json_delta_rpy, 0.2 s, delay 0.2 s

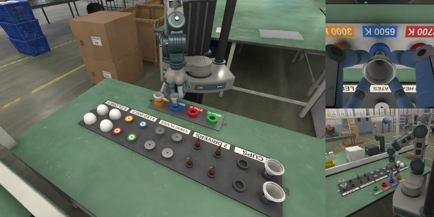R 278 -172 88, 0 0 -100, 97 23 0, 50, tips 0 -36 157, 35 0 157, 0 34 157, -35 0 157. Base. Camera 926 -265 575, -75 3 -66, 7 100 -3

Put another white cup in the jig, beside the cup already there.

{"arm": {"position": {"x": -0.3, "y": 0.3, "z": -4.5}, "grip": 0.22}}
